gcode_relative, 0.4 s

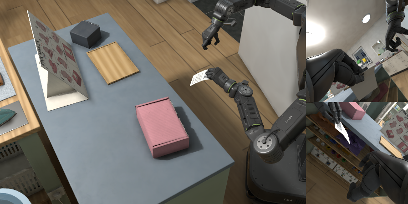R 516 -158 905, -10 5 -99, 72 70 -3, 29, tips 13 11 91, 13 68 92, 5 37 63, -8 34 55, -18 33 50. L 506 40 917, 69 -51 -51, -48 21 -85, 0, tips 12 -27 105, 20 -37 104, 5 -35 103, -8 -36 47, -18 -35 43. Base. Camera 454 1265 2089, 17 -64 -75, -98 -21 -5

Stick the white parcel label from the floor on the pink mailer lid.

T1 G91 G1 X0.2 Y-0.1 Z35.3 A0.0 B0.0 C0.0 S28.3
T2 G91 G1 X0.1 Y0.0 Z35.2
